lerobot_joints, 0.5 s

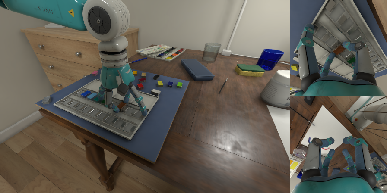R joints 71 77 -59 134 97 -90 -18, 336 -271 209, 1 1 -100, 0 100 1, 34, tips 0 -24 123, 24 0 123, 0 24 123, -24 0 123. L joints 58 60 -75 120 -111 78 -104, 364 239 30, 0 0 -100, -100 -5 0, 31, tips 0 22 123, 75 0 122, 0 -22 123, -77 0 121. Torso joints 420. Base. Head 29 37. Camera 153 42 266, 70 39 -60, 48 -88 0
{"right_j1.pos": 70.9, "right_j2.pos": 77.3, "right_j3.pos": -58.5, "right_j4.pos": 133.8, "right_j5.pos": 96.8, "right_j6.pos": -89.7, "right_j7.pos": -17.5, "right_grip.pos": 27, "right_thumb_x.pos": 0.0, "right_thumb_y.pos": -23.5, "right_thumb_z.pos": 123.3, "right_index_x.pos": 23.7, "right_index_y.pos": 0.0, "right_index_z.pos": 123.3, "right_middle_x.pos": 0.0, "right_middle_y.pos": 23.7, "right_middle_z.pos": 123.2, "right_ring_x.pos": -23.6, "right_ring_y.pos": 0.0, "right_ring_z.pos": 123.3, "left_j1.pos": 57.8, "left_j2.pos": 59.6, "left_j3.pos": -74.9, "left_j4.pos": 120.0, "left_j5.pos": -111.1, "left_j6.pos": 78.1, "left_j7.pos": -103.8, "left_grip.pos": 25, "left_thumb_x.pos": 0.0, "left_thumb_y.pos": 22.3, "left_thumb_z.pos": 123.1, "left_index_x.pos": 75.4, "left_index_y.pos": 0.0, "left_index_z.pos": 121.9, "left_middle_x.pos": 0.0, "left_middle_y.pos": -22.2, "left_middle_z.pos": 123.1, "left_ring_x.pos": -77.3, "left_ring_y.pos": 0.0, "left_ring_z.pos": 121.4, "t1.pos": 419.5, "forward.pos": 0.0, "left.pos": 0.0, "turn_left.pos": 0.0, "pan.pos": 29.0, "tilt.pos": 36.6}

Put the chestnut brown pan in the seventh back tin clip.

{"right_j1.pos": 70.9, "right_j2.pos": 77.3, "right_j3.pos": -58.5, "right_j4.pos": 133.8, "right_j5.pos": 96.8, "right_j6.pos": -89.7, "right_j7.pos": -17.6, "right_grip.pos": 27, "right_thumb_x.pos": 0.0, "right_thumb_y.pos": -23.7, "right_thumb_z.pos": 123.0, "right_index_x.pos": 24.0, "right_index_y.pos": 0.0, "right_index_z.pos": 123.5, "right_middle_x.pos": 0.0, "right_middle_y.pos": 24.0, "right_middle_z.pos": 123.5, "right_ring_x.pos": -24.0, "right_ring_y.pos": 0.0, "right_ring_z.pos": 123.5, "left_j1.pos": 59.1, "left_j2.pos": 60.6, "left_j3.pos": -73.5, "left_j4.pos": 119.9, "left_j5.pos": -108.4, "left_j6.pos": 78.5, "left_j7.pos": -105.2, "left_grip.pos": 25, "left_thumb_x.pos": 0.0, "left_thumb_y.pos": 21.8, "left_thumb_z.pos": 123.1, "left_index_x.pos": 77.3, "left_index_y.pos": 0.0, "left_index_z.pos": 121.0, "left_middle_x.pos": 0.0, "left_middle_y.pos": -21.9, "left_middle_z.pos": 123.0, "left_ring_x.pos": -78.0, "left_ring_y.pos": 0.0, "left_ring_z.pos": 120.2, "t1.pos": 419.5, "forward.pos": -0.2, "left.pos": 0.0, "turn_left.pos": 0.0, "pan.pos": 29.1, "tilt.pos": 36.5}
